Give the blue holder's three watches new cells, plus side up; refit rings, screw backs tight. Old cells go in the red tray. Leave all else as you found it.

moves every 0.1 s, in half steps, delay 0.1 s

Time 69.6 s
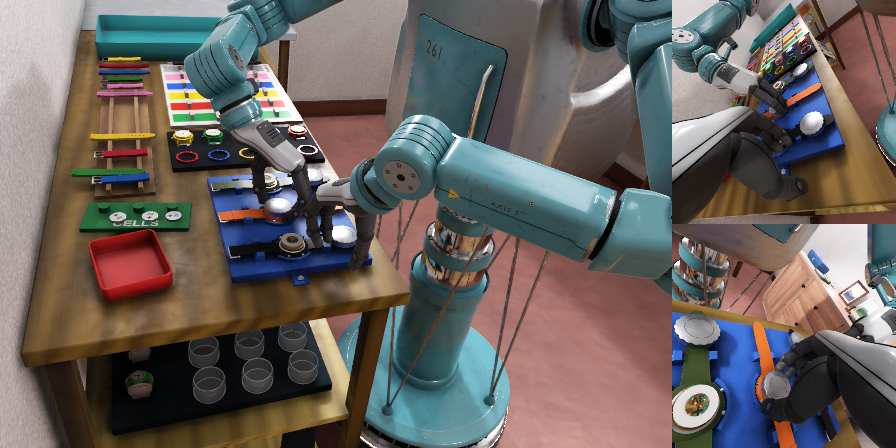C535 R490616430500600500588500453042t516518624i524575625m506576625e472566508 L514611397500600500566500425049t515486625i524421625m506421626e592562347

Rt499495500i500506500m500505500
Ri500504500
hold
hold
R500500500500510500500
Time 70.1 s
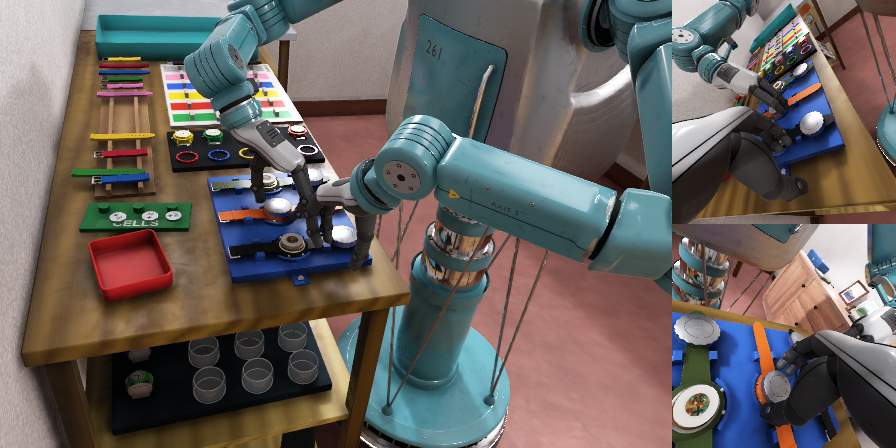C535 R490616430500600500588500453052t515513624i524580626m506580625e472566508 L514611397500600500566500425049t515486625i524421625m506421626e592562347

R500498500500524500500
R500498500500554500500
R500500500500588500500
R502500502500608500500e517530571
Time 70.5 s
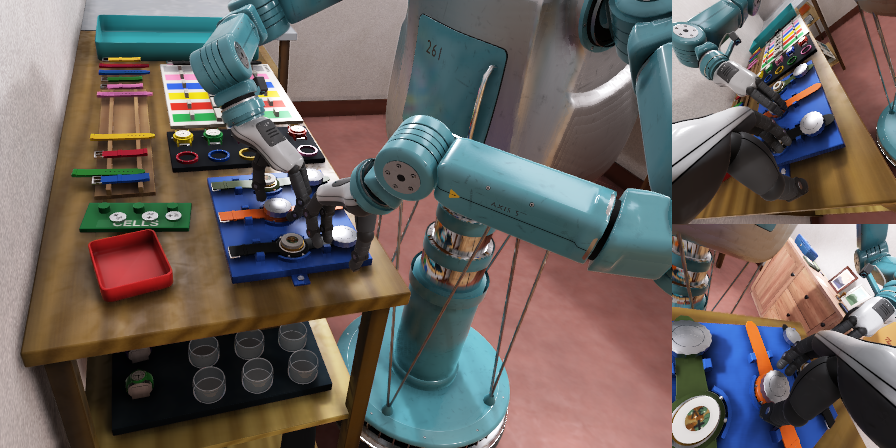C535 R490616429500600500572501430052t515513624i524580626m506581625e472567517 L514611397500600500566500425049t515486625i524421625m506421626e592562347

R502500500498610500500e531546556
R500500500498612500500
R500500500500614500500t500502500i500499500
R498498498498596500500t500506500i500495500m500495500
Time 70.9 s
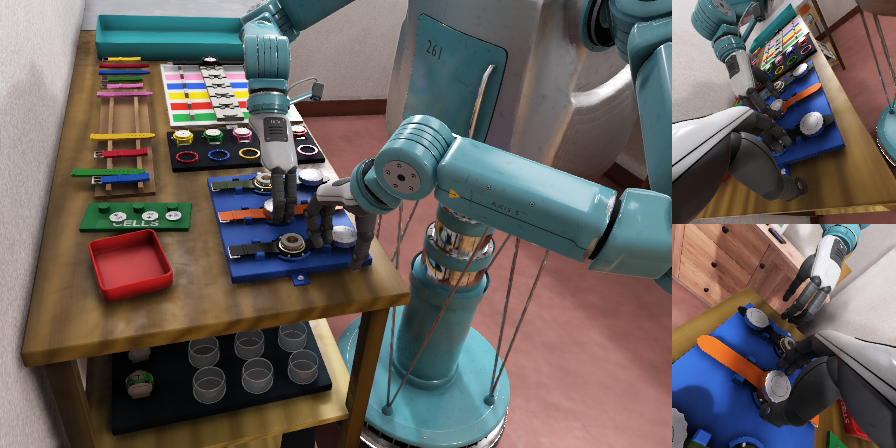C535 R490616430500600500511500401052t515513624i524580626m506581625e477574524 L514611397500600500566500425049t515486625i524421625m506421626e592562347

R498498498498566500500
R498500500500534500500t500505500i500494500m500495500
R500502500t500504500i500494500m500495500
Rm500495500
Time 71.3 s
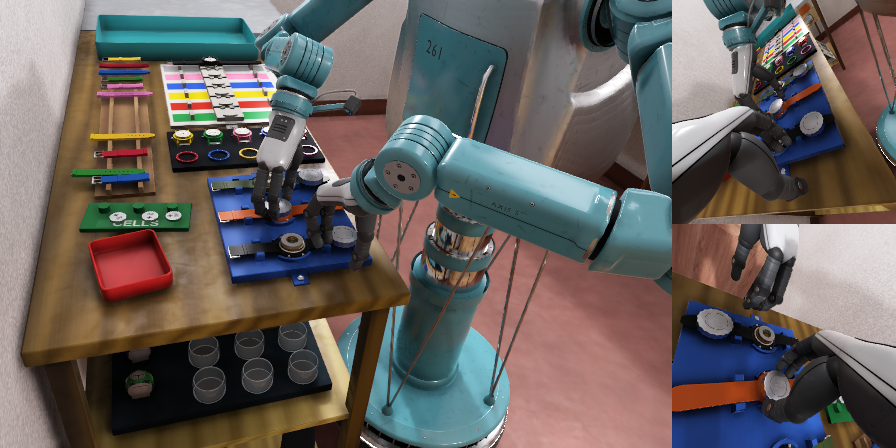C535 R490615430500600499460500408041t515519624i524574626m506575625e484582522 L514611397500600500566500425049t515486625i524421625m506421626e592562347

R500502500502500500500i499498500m500499500
Rt501510499i499496499m500497499
Rt501518497i499493498m500494498
Rt501518496i499492498m500493498
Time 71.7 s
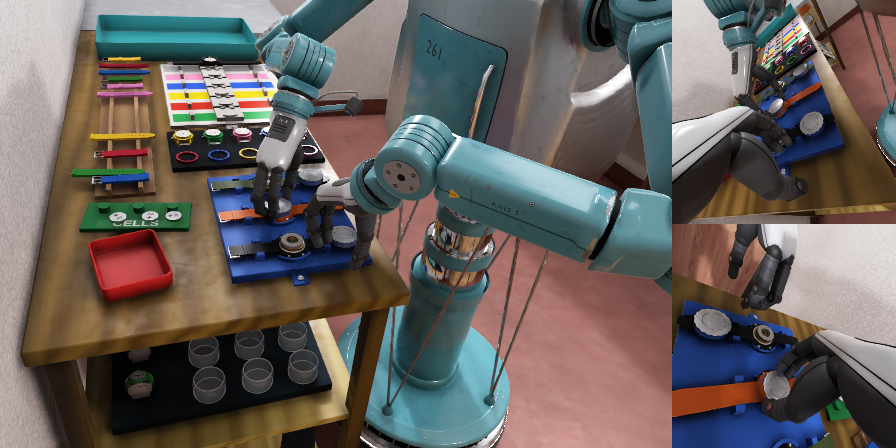C535 R490615430500600500460500408039t515519624i524573626m506574625e484582522 L514611397500600500566500425049t515486625i524421625m506421626e592562347

R500502500500496500500t501519496i499490498m500491498
R500502500500482500500i499489498
R500502500500462500500
R500502500500428500500
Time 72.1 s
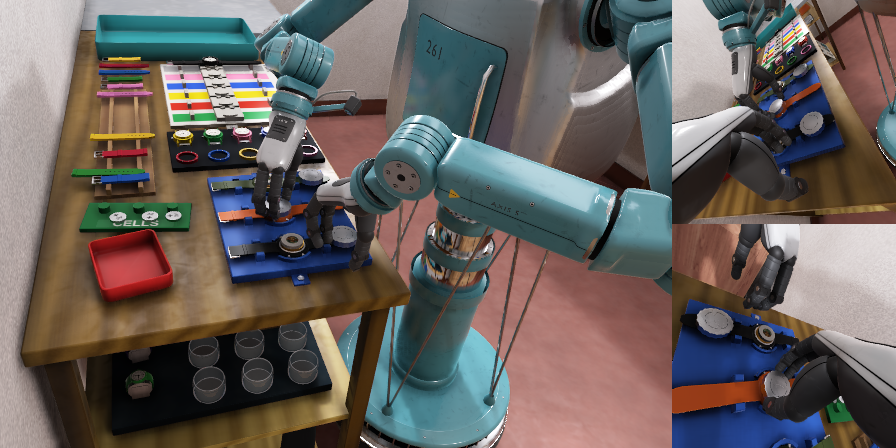C535 R490616430500600500468500405037t515521624i524572625m506573625e482580523 L514611397500600500566500425049t515486625i524421625m506421626e592562347

R500504500500400500500
R500502500500390500500t501517496i499491498
R500502500500388498500t501515497i499492499m500493498
R498502500500386498500
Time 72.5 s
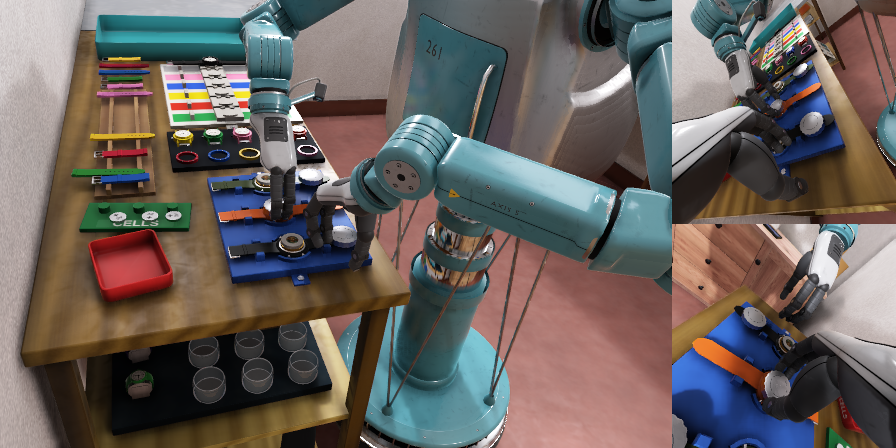C535 R490616430499600501527501404037t515520624i524572625m507573625e475572523 L514611397500600500566500425049t515486625i524421625m506421626e592562347

R500502500500392498500t501511498i499494499m500495499
R500502500498422498500t500504500i500498500m500498500
R500502500500458500500t499500500i500500499m500501500
R500502500500484500500t499499500i500501500
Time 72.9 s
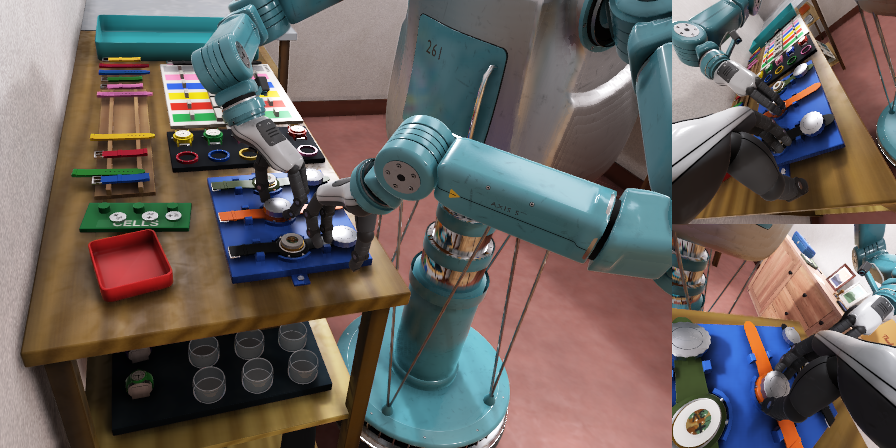C535 R490616430500600500583500444038t516519625i524572626m507573625e472566511 L514611397500600500566500425049t515486625i524421625m506421626e592562347

Rt499499500i500502500m500502500
R502500500500498500500t499498500i500502500m500503500
Rt499495500i500506500m500506500
Rt499494500i500506500
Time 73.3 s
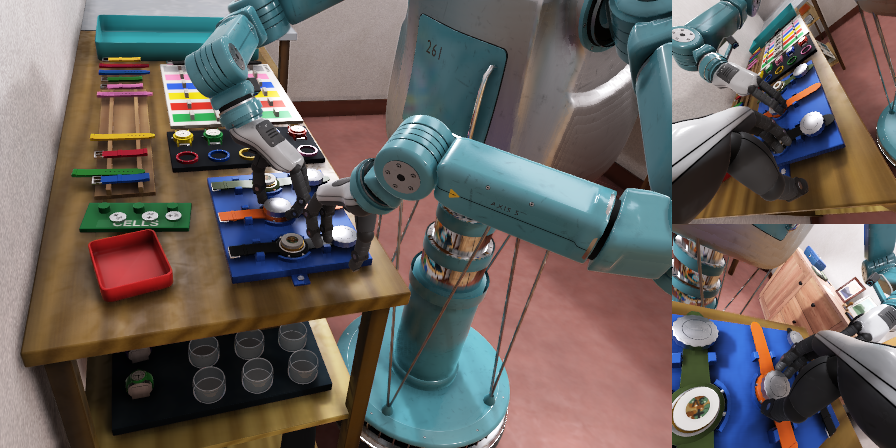C535 R490616430500600499587500450043t516517625i524574626m507575625e472566509 L514611397500600500566500425049t515486625i524421625m506421626e592562347

Rt500497500
hold
R498500500500502500500
R500500500500512500500
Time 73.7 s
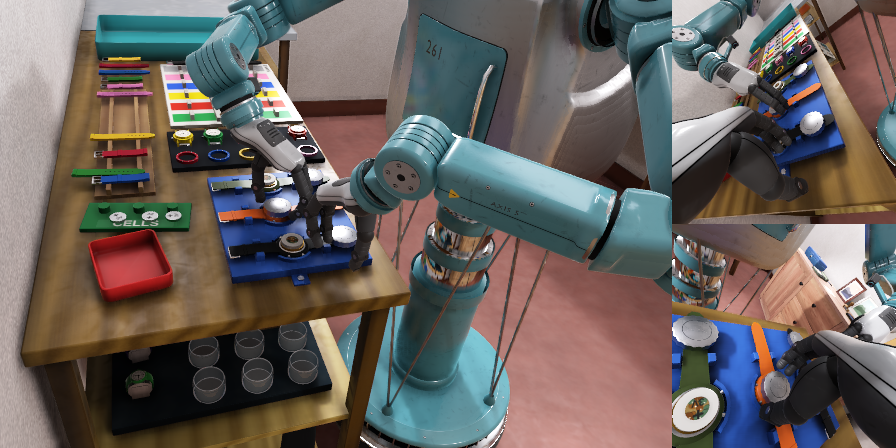C535 R490616430500600500587500451052t515513625i524580626m507580625e472566509 L514611397500600500566500425049t515486625i524421625m506421626e592562347

R500500500500528500500
R500500500502564500500
R498500500502596500500
R502500500498610500500e523538568
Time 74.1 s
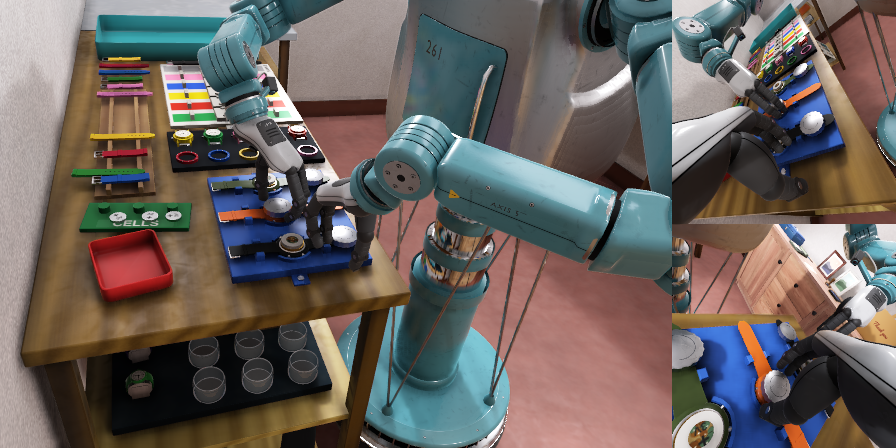C535 R490616430499600501566501425052t515513625i524580626m507580625e473567514 L514611397500600500566500425049t515486625i524421625m506421626e592562347

R502500500498610500500e540554550
R500500500498612500500
R498498500498612500500t500504500i500497500m500498500
R500498498498586500500t500506500i500495500m500495500
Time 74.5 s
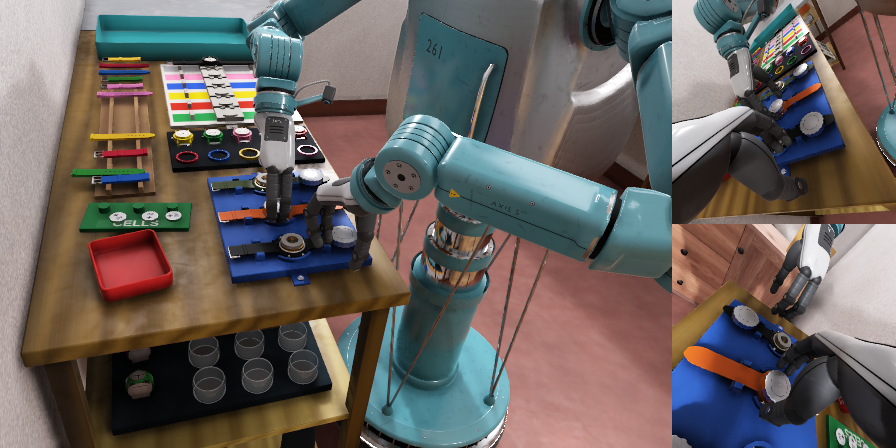C535 R490616430500600500493500400052t515513625i524580626m507580625e479576524 L514611397500600500566500425049t515486625i524421625m506421626e592562347

R500500498500552500500t500506500i500495500m500495500
R500502500502524500500t500505500i500494500m500495500
Rt500505500i500495500m500495500
R500502500500486500500t500503499i499498499m500498499
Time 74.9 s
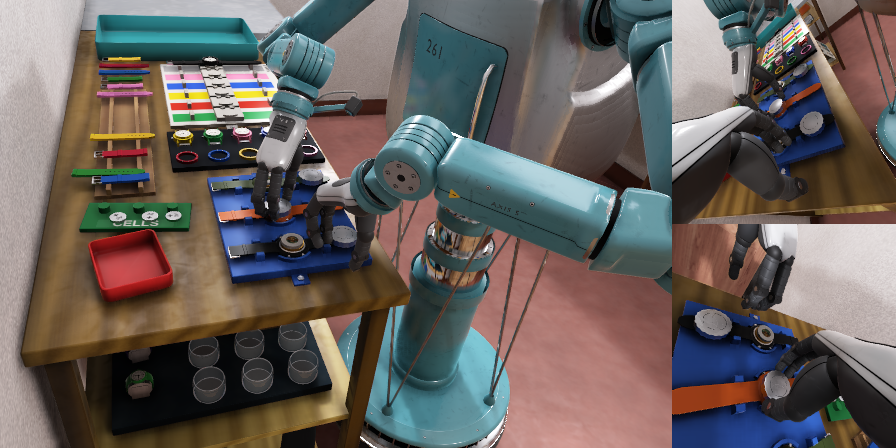C535 R490615430500600500460500408040t515519625i524573626m507574626e485583522 L514611397500600500566500425049t515486625i524421625m506421626e592562347

R500502500500466500500t500510498i499496499m500496499
R498502502500434500500t501517496i499493499m499494498
R500502500500404500500t501518496i499493499m499493498
R498500500500390500500t501519496i499491499m500491498
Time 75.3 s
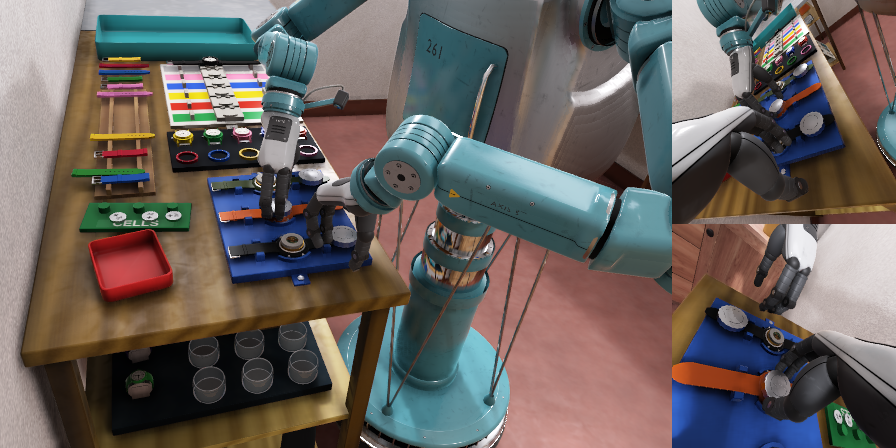C535 R490616430500600500493500400037t516521624i524573625m506573625e482579524 L514611397500600500566500425049t515486625i524421625m506421626e592562347

R498500500500388500500t500518496i499490498
R498500500500388500500
R500500498500388498500t500515497i499492498m500492498
R502500498500414498500t500507499i500497499m500497499
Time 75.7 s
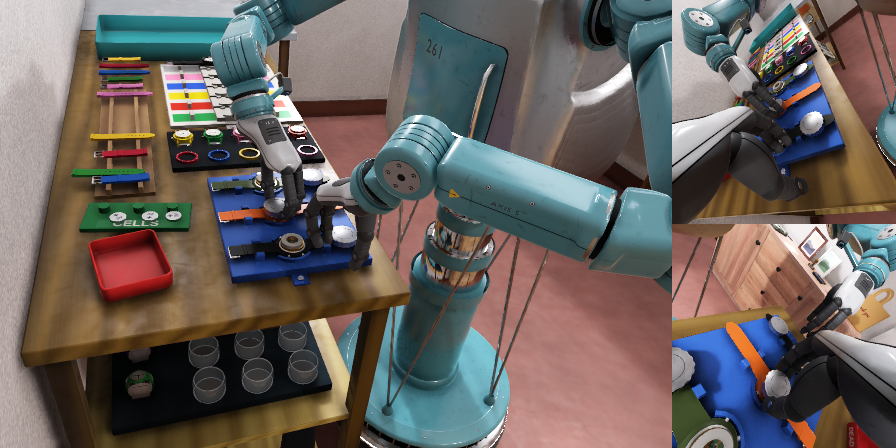C535 R490616430499600500567500425037t516521624i524572625m506573625e474569519 L514611397500600500566500425049t515486625i524421625m506421626e592562347

R502500498500452500500t501500500i500501500m500501500
R502500500500480500500t500499500i500502500
Rt500499500i500502500m500502500
Rt500499500i500503500m500503500
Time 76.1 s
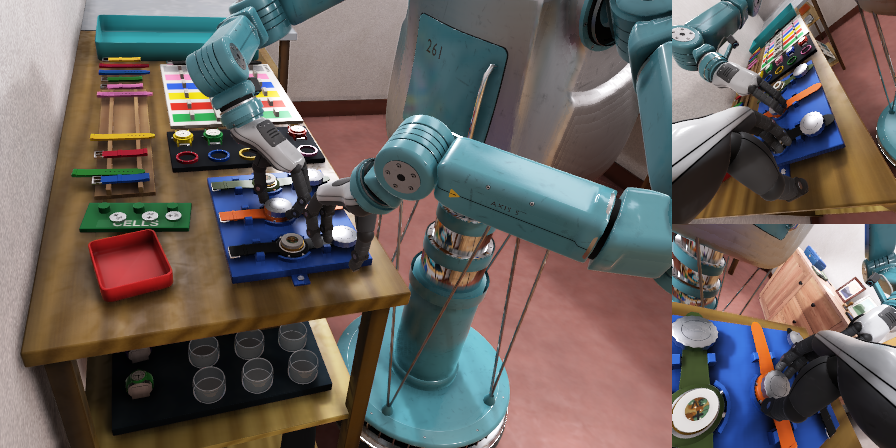C535 R490616430500600499587500451041t516519624i524574625m506575625e473567509 L514611397500600500566500425049t515486625i524421625m506421626e592562347

Rt500496500i500505500m500505500
Rt499494500i500506500m500505500
Rt499495500i500504500
hold
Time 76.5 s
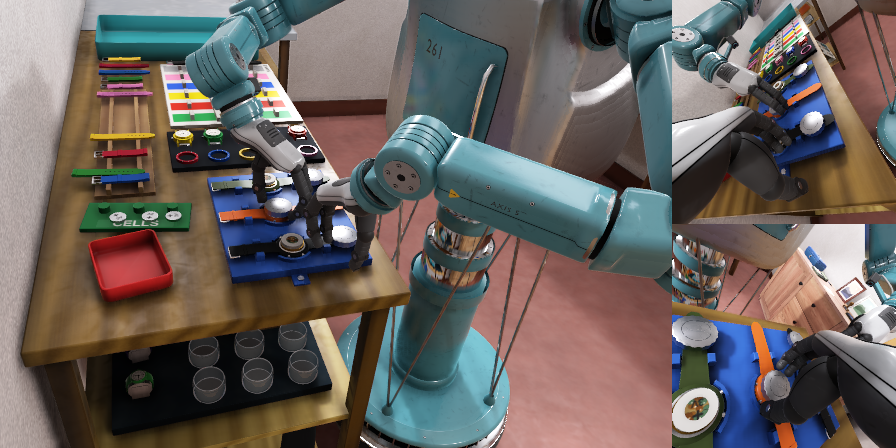C535 R490616430500600500587500451050t516514625i524580625m506580625e473567509 L514611397500600500566500425049t515486625i524421625m506421626e592562347

hold
R500500500500510500500
R500500500500524500500
R498500502500556500500
R500500500500590500500
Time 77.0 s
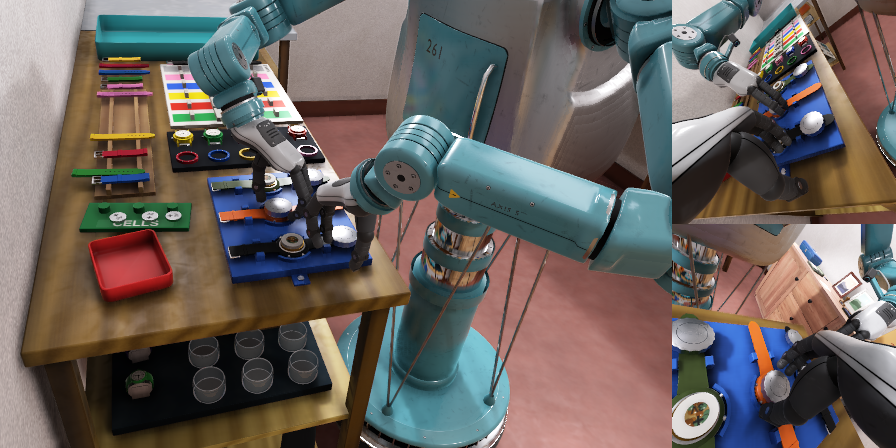C535 R490616429500600500583500444053t516513625i524581625m506580625e473567511 L514611397500600500566500425049t515486625i524421625m506421626e592562347

R502500500500608500500e516530567
R502498500500610500500e534550551
R500500500500612500500
R498500500498614500500t500502500i500499500m500499500
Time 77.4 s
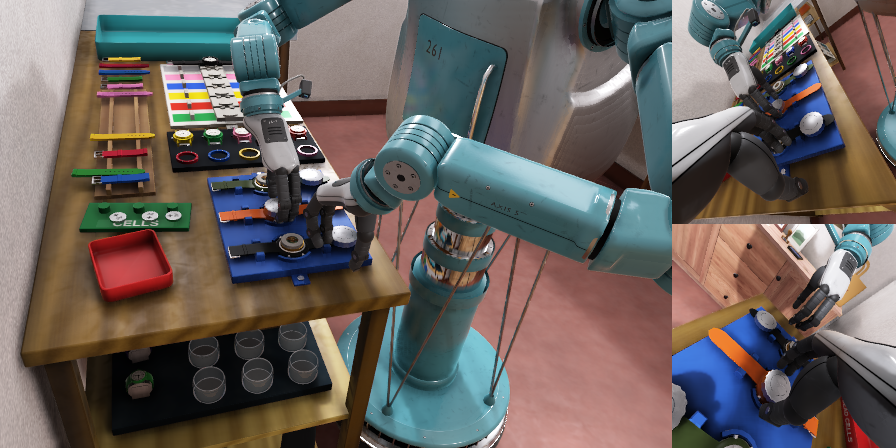C535 R490616430500600501517501402053t516513625i524581625m506580625e479576524 L514611397500600500566500425049t515486625i524421625m506421626e592562347

R498498498498592500500t500506500i500495500m500495500
R498498498498560500500
R500500500500528500500t499505500i500495500m500495500
Rt499504500i500495500m500495500 L500500500
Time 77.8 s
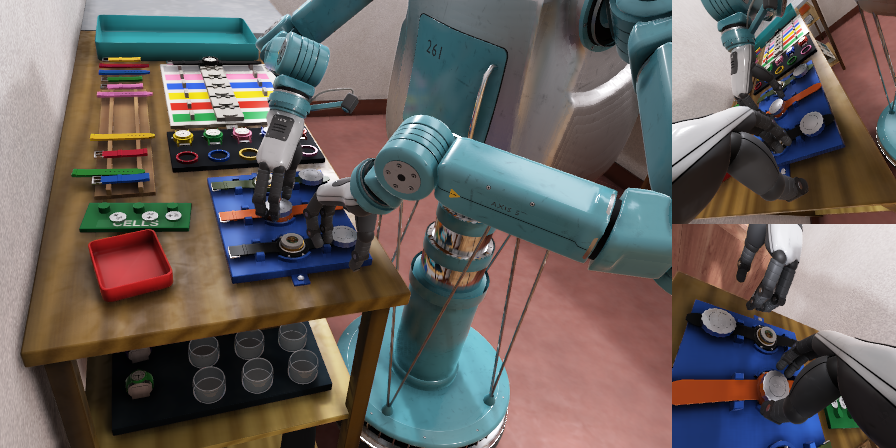C535 R490615429500600499464500407045t516517625i524577625m506577625e485583523 L514611397500600500566500425049t515486625i524421625m506421626e592562347

R500502500502490502500t500504500i500495500m500495500
R500502500500472502500t500501500i499500500m500499500
R500502500500440500500t501509499i499498500m500497499
R500504500502408498500t501516497i499495499m500494498
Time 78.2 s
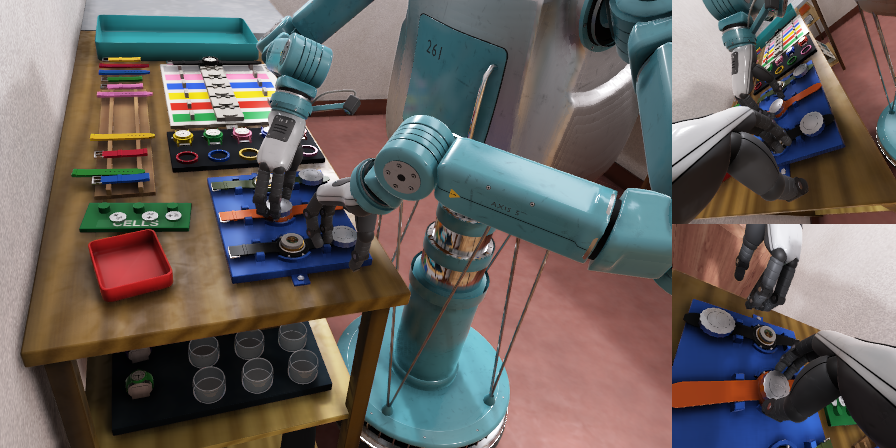C535 R490615429499600500468499405040t515518625i524573625m506573626e484582523 L514611397500600500566500425049t515486625i524421625m506421626e592562347

R498502500502390500500t501519495i499492498m500492497
R498502500500386500500t501517496e463454471
R500500500500386498500t501518496i499490499m500490498
R500500500500386498500i499490499
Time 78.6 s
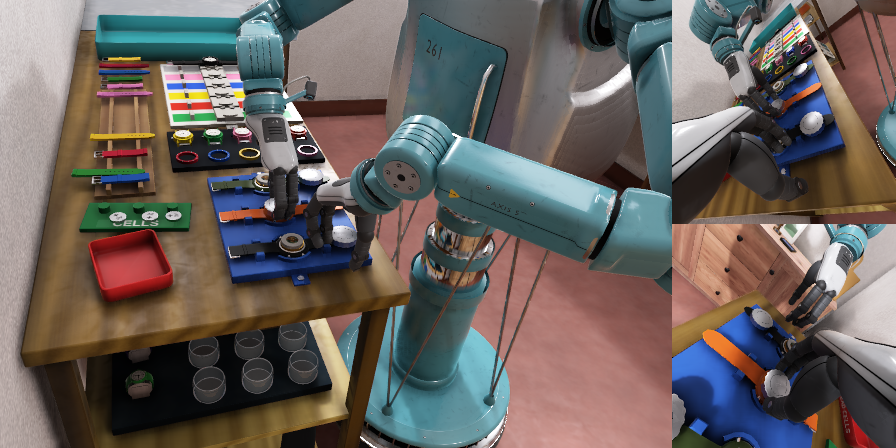C535 R490616430499600500539501408037t515521624i524573625m506573625e475572522 L514611397500600500566500425049t515486625i524421625m506421626e592562347

R500500500498410498500
R502500498498448498500
R500500500500478500500t501516496i499492498m500492497
Rt501515497i499493498m500492498
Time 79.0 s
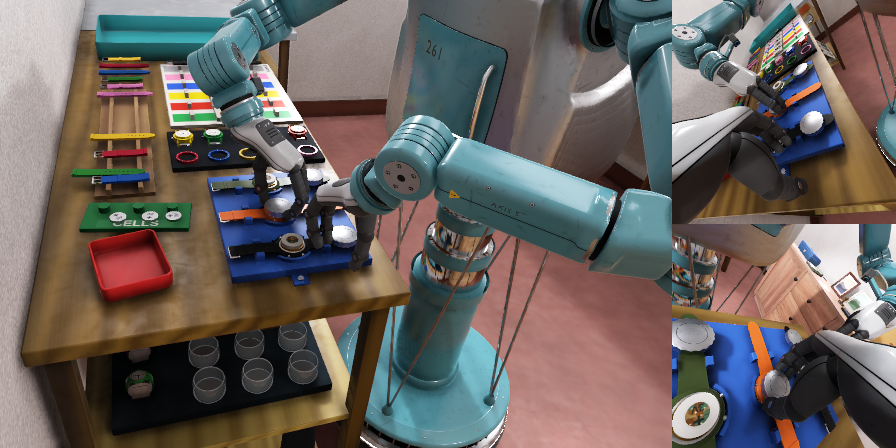C535 R490616429501600499585499448037t515521624i524572626m506573625e473568510 L514611397500600500566500425049t515486625i524421625m506421626e592562347

Rt501514497m500493498
Rt501515497
Rt501516497m500492498
Rt501511498i500495499m500495498
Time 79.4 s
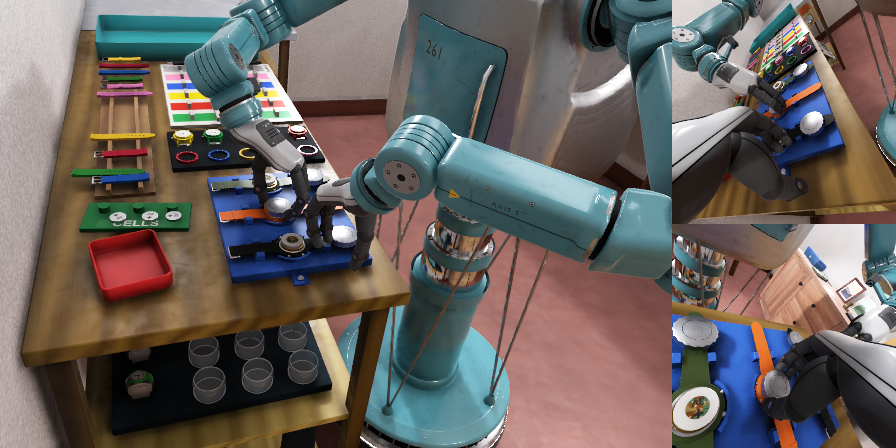C535 R490616430500600500587500451037t515520624i524572625m507573625e473568509 L514611397500600500566500425049t515486625i524421625m506421626e592562347

R500500500500498500500t500502500i500499500m500499500
Rt500499500i500501500m500501500
Rt500499500i500501500m500501500
R500500500500502500500t500498500i500502500m500502500
Rt500498500i500503500m500503500
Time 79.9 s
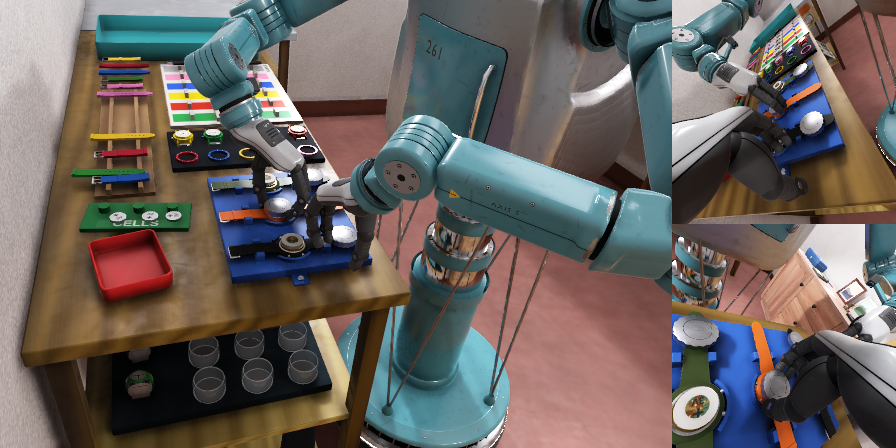C535 R490616430500600500587500451041t515518624i524574625m507574625e473568509 L514611397500600500566500425049t515486625i524421625m506421626e592562347

R500502500500506500500t500494500i500506500m500506500
R500502500500520500500t500496500
R500502500500542500500m500503500
R500502502502572502500
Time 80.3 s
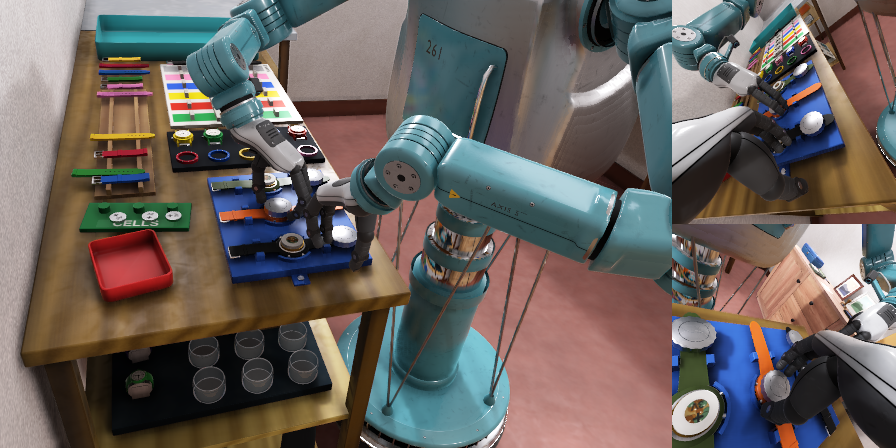C535 R490616429500600500584500446050t515514625i524579625m507580625e473568510 L514611397500600500566500425049t515486625i524421625m506421626e592562347

R500500500500588500500
R502498500498578500500
R502498500498558498500t500505500i499496500m500496500
R500500500t500506500i500495500m500495500
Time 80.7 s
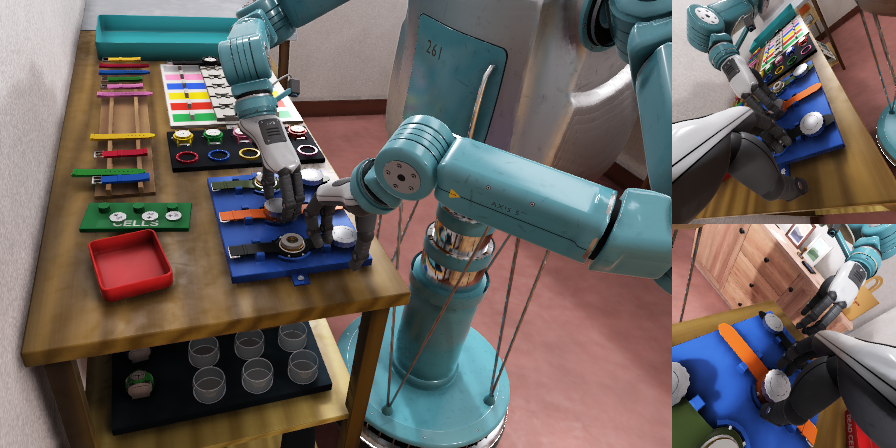C535 R490616430500600500540500408051t515514624i524580625m507580625e475572523 L514611397500600500566500425049t515486625i524421625m506421626e592562347

R498500500500508500500i500495500m500495500
Rt500505500i500495500m500495500
R500502500500502500500t500504500i500495500m500495500
Rt500501500i499500500m500499500
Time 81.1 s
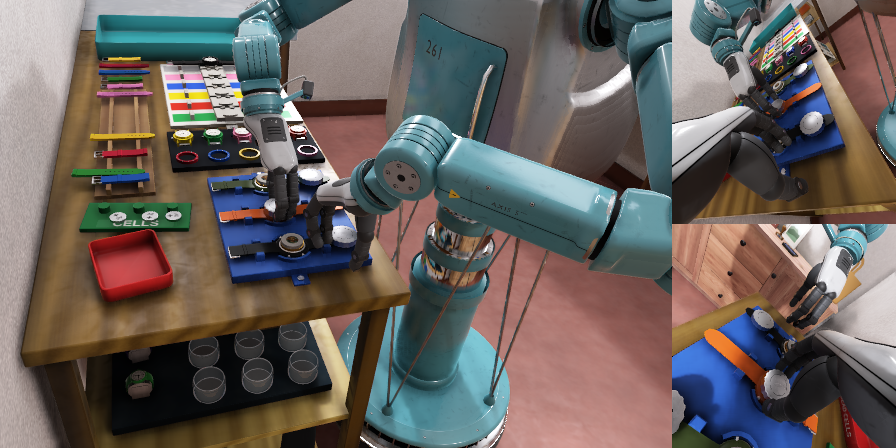C535 R490616430500600500532500405041t515519625i524575625m507575625e476572523 L514611397500600500566500425049t515486625i524421625m506421626e592562347

Rt501507499i499498500m500498499
Rt501512497i499496499m500496498
Rt501513497i500495499m500495498
R500500500t501514497i500493498m500493498
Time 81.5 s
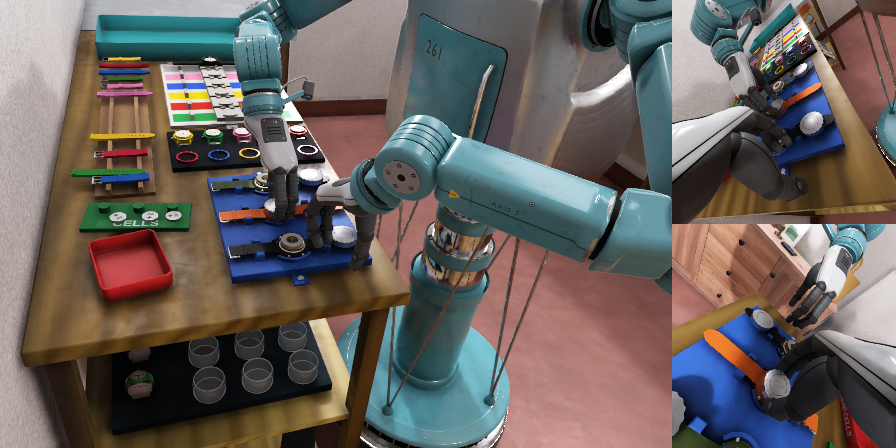C535 R490616430500600500532500405038t515520624i523574625m507574625e476572523 L514611397500600500566500425049t515486625i524421625m506421626e592562347

R500496500t501513498i500493499
R500492500i499493499
hold
hold
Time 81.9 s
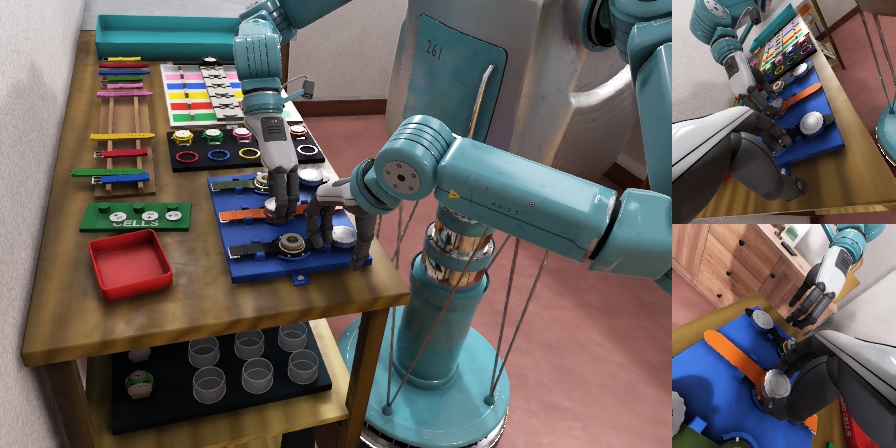C535 R490615430500600500532500405037t515521624i524573625m507573625e475572523 L514611397500600500566500425049t515486625i524421625m506421626e592562347

hold
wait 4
R506488501
R514480504
R531484510
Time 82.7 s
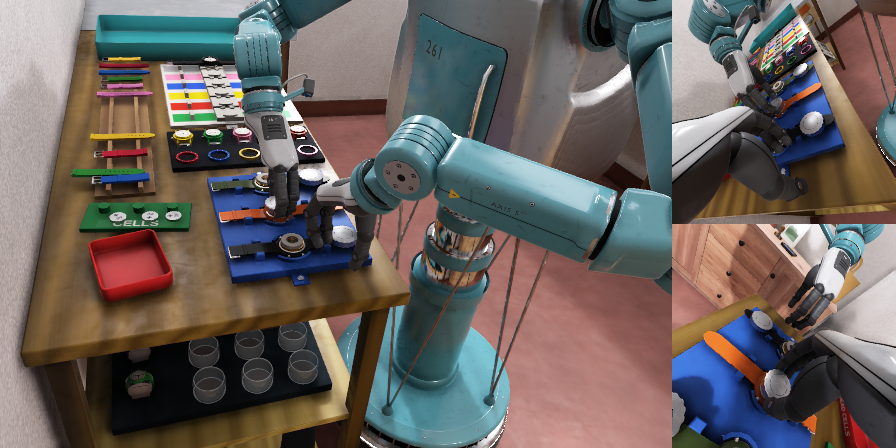C535 R491614430500600500532500405038t515521624i524573625m507573625e475572523 L514611397500600500566500425049t515486625i524421625m506421626e592562347

R552496519
R568504523
R570506523
R558510520
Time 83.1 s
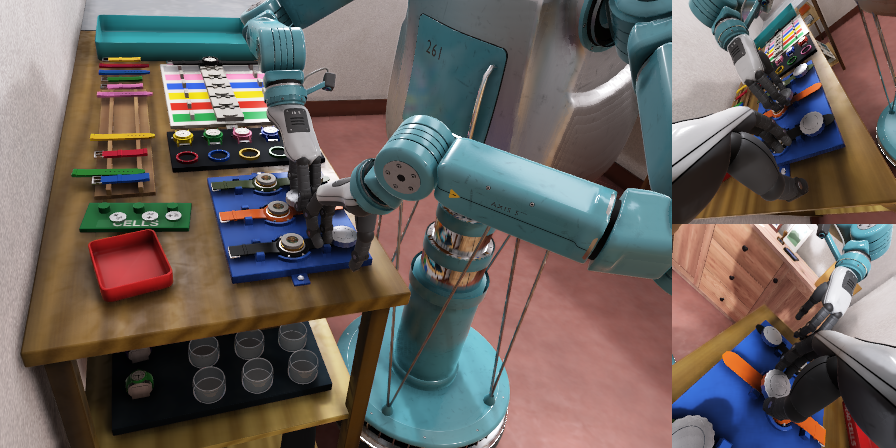C535 R500613433500600500532500405038t515521624i524573625m507573625e477573525 L514611397500600500566500425049t515486625i524421625m506421626e592562347

R541514513
R521516507
R508516503t501510498i499495499m499495499
Rt500503500i500498500m500498500
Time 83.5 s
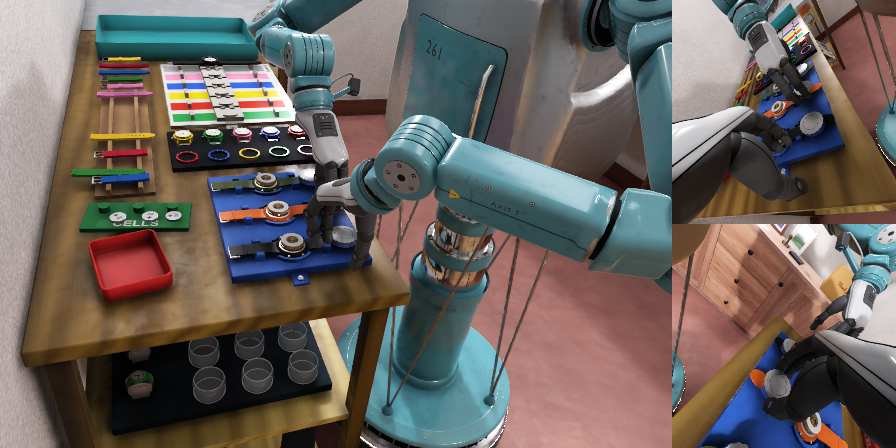C535 R509616436500600500532500405038t515521624i524573625m507573625e480577527 L514611397500600500566500425049t515486625i524421625m506421626e592562347

Rt500499500i500501500m500501500
Rt500499500i500501500
Rt500499500i500502500m500502500
Rt500498500i500503500m500503500
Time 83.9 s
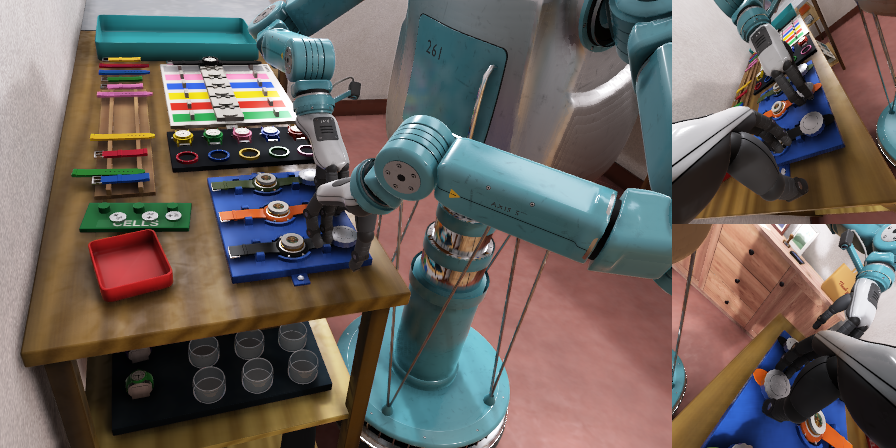C535 R509616436500600500532500405041t515519624i524575625m507575625e480577527 L514611397500600500566500425049t515486625i524421625m506421626e592562347

Rt500496500i500504500m500504500
hold
hold
hold
R500498500
